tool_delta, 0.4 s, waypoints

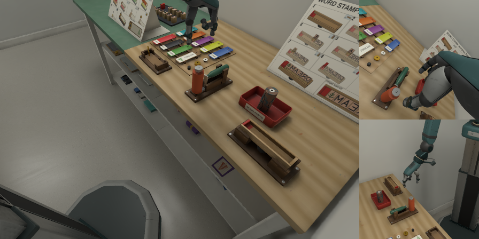R 61 266 530, 0 100 0, 83 0 56, 47, tips 15 4 124, 15 89 125, 7 44 74. Base. Camera 502, -1 78 63, 100 1 0

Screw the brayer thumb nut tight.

done
